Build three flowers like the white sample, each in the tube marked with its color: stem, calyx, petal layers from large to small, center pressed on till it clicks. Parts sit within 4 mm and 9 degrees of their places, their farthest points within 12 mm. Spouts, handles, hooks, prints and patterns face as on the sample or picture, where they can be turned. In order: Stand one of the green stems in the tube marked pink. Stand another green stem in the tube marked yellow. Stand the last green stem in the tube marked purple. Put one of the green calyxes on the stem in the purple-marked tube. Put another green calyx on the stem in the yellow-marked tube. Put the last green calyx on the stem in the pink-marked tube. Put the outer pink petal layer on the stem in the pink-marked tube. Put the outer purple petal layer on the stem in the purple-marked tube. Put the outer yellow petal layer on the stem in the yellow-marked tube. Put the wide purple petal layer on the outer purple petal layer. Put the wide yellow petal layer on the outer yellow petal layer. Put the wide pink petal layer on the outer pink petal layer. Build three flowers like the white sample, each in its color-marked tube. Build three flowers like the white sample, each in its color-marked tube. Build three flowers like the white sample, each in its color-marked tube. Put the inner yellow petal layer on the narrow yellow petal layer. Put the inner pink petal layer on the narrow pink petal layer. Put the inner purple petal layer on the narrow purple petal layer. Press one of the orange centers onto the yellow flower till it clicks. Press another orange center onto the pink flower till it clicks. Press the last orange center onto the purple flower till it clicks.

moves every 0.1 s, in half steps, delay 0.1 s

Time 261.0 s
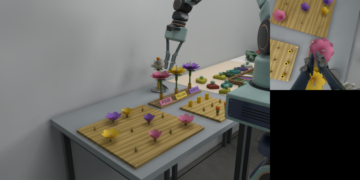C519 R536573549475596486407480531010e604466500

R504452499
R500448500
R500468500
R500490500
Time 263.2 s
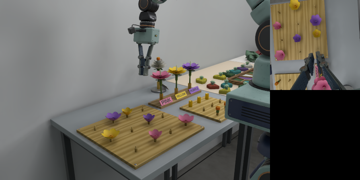C519 R501574518490598484424503564010e572462488

R438518418502524488500e436502456
R442518415504526487500e439500452
R446516413505526489500e444500447
R450512416505524491500e450500446
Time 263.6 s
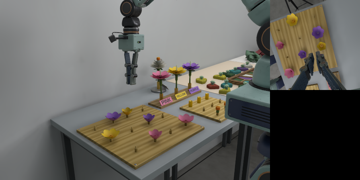C519 R489577502496599487436508576010e562463480

R452512416505524493500e454500442
R458510417507524495500e462500441
R465508418507522495500e468500442
R467506424508522497500e470500444
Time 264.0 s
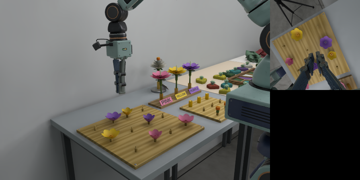C519 R480580483500600492451507587010e551463468

R470506429506520499500e475500447
R477506433506518499500e481500450
R482504440506516499500e486500456
R485502446504514499500e488500459
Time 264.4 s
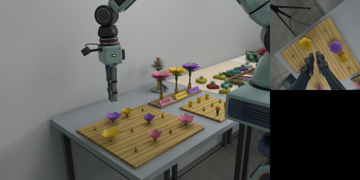C519 R473582466500600497466503594010e545463453

R488502455504512499500
R489500465504510501500
R492500473502506502500
R496500482500504500500
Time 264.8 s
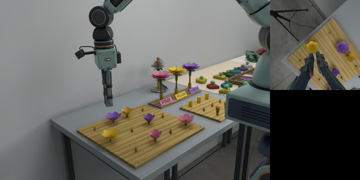C519 R471582458500600500473500596010e544463448

R499500490500502500500
R500500498
hold
hold
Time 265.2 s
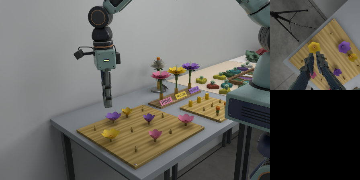C519 R471582456500600500474500597010e544463446

hold
R500512500500500500540
R500528500500500500540
R502550500500500500540
R502564500500500500540
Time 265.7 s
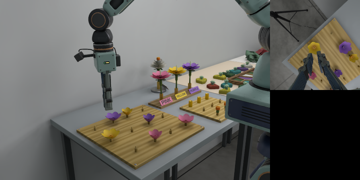C519 R471585456500600500474500597023e542464447

R502572500500500500536
R500572500
R502556500
R502534500
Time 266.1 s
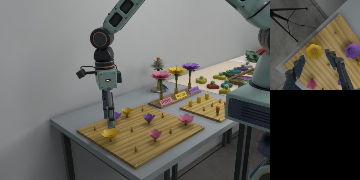C519 R471602456500600500474500597072e535472448

R500512500
hold
R500500500
hold
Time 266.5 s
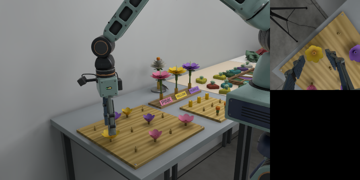C519 R471604456500600500474500597072e534473448

hold
R500506498500502500500
R499512496
R499518496
R500518498
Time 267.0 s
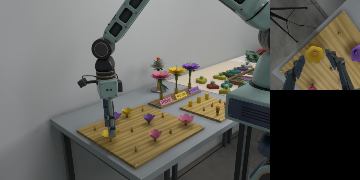C519 R471606455500600500475500597072e533474448

R500512500
hold
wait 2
R500500500500500500478
hold
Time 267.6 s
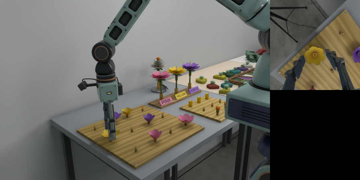C519 R471608455500600500475500597072e532475448

hold
hold
hold
hold
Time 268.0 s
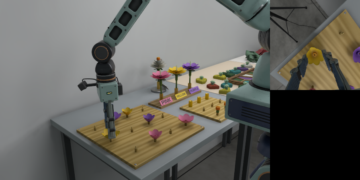C519 R471608455500600500475500597050e532475448

hold
hold
R500498500
R500492500
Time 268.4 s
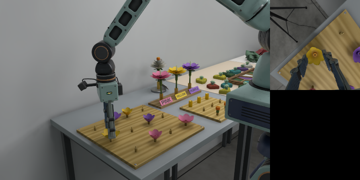C519 R471608455500600500475500597050e532475448

R500480500
R500466500
R500468500
hold
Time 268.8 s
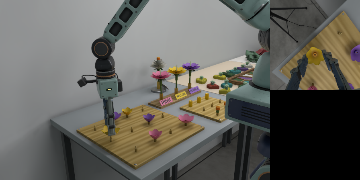C519 R471603455500600500475500597050e535472448

R500498500
hold
hold
R505498507
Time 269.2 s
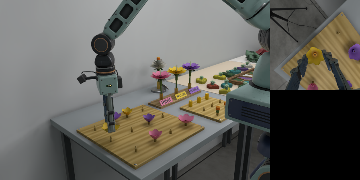C519 R472602455500600500475500597050e535472448

R513496518
R523492535e514486510
R533488550500498500500
R541482563500494500500
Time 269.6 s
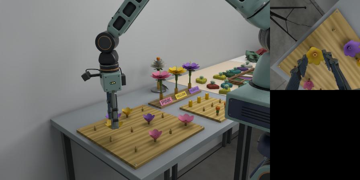C519 R476601463500600500475500597050e538469450

R548476572500490498500
R548472574500490498500
R551470576500490500500
R550470574500488500500
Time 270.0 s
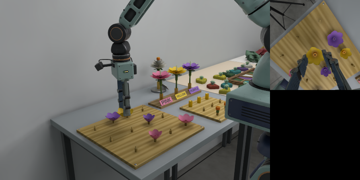C519 R487595479500600500467500595050e547463459

R548468574500488498500
R546466572500490498500
R548466574500490500500
R548464574500490500500
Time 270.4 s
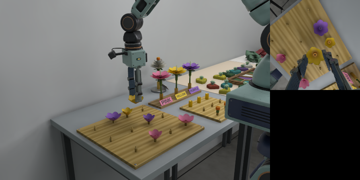C519 R497587495500600500459500591050e556459466

R548464574500490498500
R546464572500490498500
R546466572500490500500
R546468572500488500500
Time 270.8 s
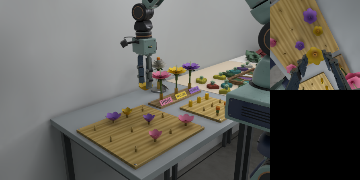C519 R508579512500600500452500588050e564456471

R548468574500488500500
R548468574502490500500
R548470574502490498500
R548472574500490498500
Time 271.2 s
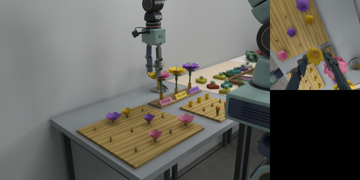C519 R519572529500600500445500583050e571455476

R549476576500490500500
R551478578500490500500e515508524
R549482576500490500500
R549486578502490500500
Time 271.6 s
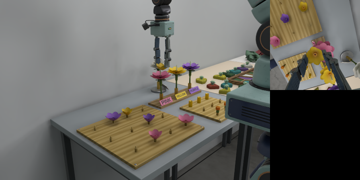C519 R529567545500600499438500579050e575457482

R551490578502490500500
R546496568
R536500558500496500500
R526502541
